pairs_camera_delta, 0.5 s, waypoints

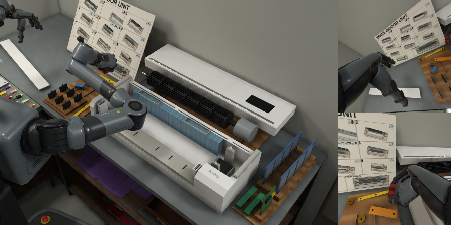R -288 -208 1659, -20 34 92, 94 -18 27, 17, tips 16 23 123, 25 68 124, 6 45 64, -13 42 57. L -604 -344 1569, 0 72 70, -42 63 -65, 96, tips 17 13 122, 29 -106 123, 6 -107 125, -18 -107 121. Base. Camera 1165, 0 -72 -69

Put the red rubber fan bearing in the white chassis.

R: position x=+77 y=+70 z=-120 rotation rx=-0.2 ry=-10.0 rz=-9.3 grip=-15 thumb thumb_x=+3 thumb_y=+15 thumb_z=-3 index index_x=-1 index_y=-13 index_z=-4 middle middle_x=+0 middle_y=+0 middle_z=+0 ring ring_x=+0 ring_y=+0 ring_z=+0 | L: position x=+0 y=+0 z=+0 rotation rx=+0.1 ry=-0.1 rz=+0.0 thumb thumb_x=+0 thumb_y=+0 thumb_z=+0 index index_x=+0 index_y=+0 index_z=+0 middle middle_x=+0 middle_y=+0 middle_z=+0 | base forward=+0 left=+0 turn_left=+0.0
